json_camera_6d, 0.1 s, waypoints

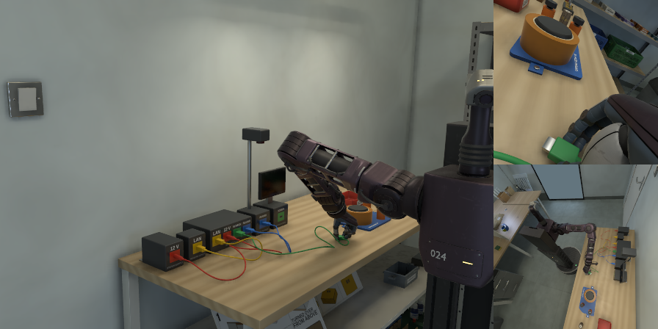R 323 245 1654, -10 92 38, 91 -7 41, 17, tips 13 22 105, 20 51 105, 5 52 105, -9 34 55, -18 33 49. Base. Camera 574, 1 -98 -20
{"arm": {"position": [0.323, 0.245, 1.654], "rotation": [-0.408, -0.382, 0.829, 0.908, -0.073, 0.414], "gripper": 0.017, "thumb": [0.013, 0.022, 0.105], "index": [0.020, 0.051, 0.105], "middle": [0.005, 0.052, 0.105], "ring": [-0.009, 0.034, 0.055], "little": [-0.018, 0.033, 0.049]}, "base": [0.000, 0.000, 0.000]}

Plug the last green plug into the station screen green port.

{"arm": {"position": [0.309, 0.197, 1.653], "rotation": [-0.408, -0.383, 0.829, 0.908, -0.072, 0.414], "gripper": 0.001, "thumb": [0.014, 0.037, 0.101], "index": [0.019, 0.043, 0.103], "middle": [0.004, 0.045, 0.102], "ring": [-0.009, 0.034, 0.050], "little": [-0.017, 0.033, 0.045]}, "base": [0.000, 0.000, 0.000]}
